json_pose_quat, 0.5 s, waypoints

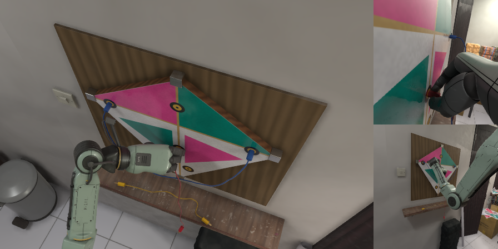R 649 -186 1177, 53 -35 -77, -8 -93 37, 1, tips 17 44 147, 21 74 150, 9 54 76, -13 52 68. Camera 204 -341 2106, 50 14 -85, 26 -97 0
{"arm": {"position": [0.649, -0.186, 1.177], "rotation": [0.191, 0.940, 0.014, 0.282], "gripper": 0.001, "thumb": [0.017, 0.044, 0.147], "index": [0.021, 0.074, 0.150], "middle": [0.009, 0.054, 0.076], "ring": [-0.013, 0.052, 0.068]}}

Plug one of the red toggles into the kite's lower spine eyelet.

{"arm": {"rotation": [0.196, 0.940, 0.012, 0.280], "gripper": 0.013, "thumb": [0.019, 0.034, 0.148], "index": [0.021, 0.079, 0.150], "middle": [0.009, 0.053, 0.084], "ring": [-0.013, 0.048, 0.077]}}
